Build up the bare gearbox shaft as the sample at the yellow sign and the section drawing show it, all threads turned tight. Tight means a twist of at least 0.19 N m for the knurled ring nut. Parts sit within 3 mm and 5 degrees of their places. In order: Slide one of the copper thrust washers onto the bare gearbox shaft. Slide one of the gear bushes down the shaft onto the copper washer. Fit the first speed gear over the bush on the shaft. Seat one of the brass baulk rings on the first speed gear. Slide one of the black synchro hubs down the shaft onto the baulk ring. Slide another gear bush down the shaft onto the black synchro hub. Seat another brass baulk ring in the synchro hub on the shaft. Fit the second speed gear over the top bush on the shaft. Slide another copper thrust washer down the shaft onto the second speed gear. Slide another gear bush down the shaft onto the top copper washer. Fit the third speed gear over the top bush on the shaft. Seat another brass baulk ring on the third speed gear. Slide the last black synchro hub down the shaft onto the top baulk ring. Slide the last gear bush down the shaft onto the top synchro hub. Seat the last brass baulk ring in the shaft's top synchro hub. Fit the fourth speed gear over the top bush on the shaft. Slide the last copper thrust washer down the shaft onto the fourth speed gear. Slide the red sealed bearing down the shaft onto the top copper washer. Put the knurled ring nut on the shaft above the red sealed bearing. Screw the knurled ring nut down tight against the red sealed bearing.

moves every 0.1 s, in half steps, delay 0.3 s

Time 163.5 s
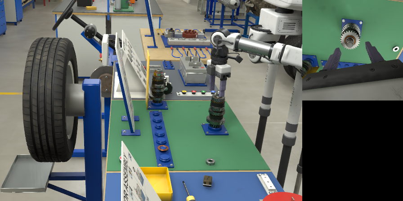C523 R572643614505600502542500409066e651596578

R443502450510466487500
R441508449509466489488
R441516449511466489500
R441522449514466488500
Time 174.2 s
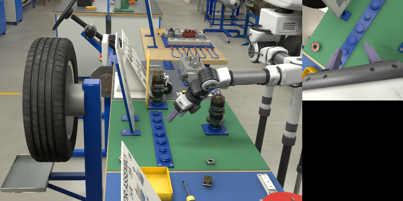C523 R523657572455582536561499579059e635606574

R408534446500460500500
R407534448497462501500
R409536449497462501500
R418538453497466501500
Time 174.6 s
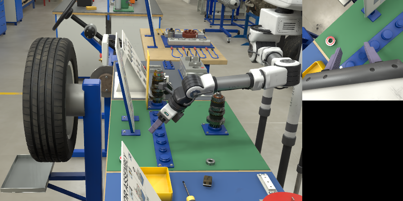C523 R505664561447582522537499593059e619607574

R430536460499470502500
R450532470499476502500
R466526482499484502500
R484518491498490499500
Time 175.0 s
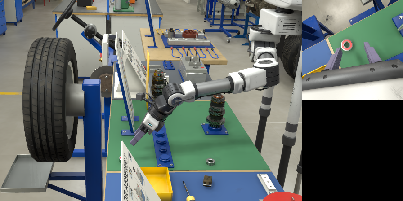C523 R489670552444582510516499599059e606609577

hold
hold
R500500500
hold
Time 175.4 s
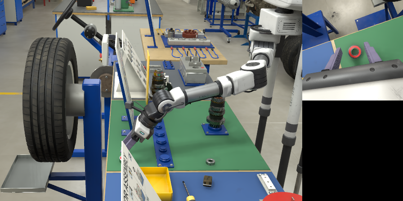C523 R482676547443582502503499600059e598612579

R500510500
R502522501
R504534502
R504540502
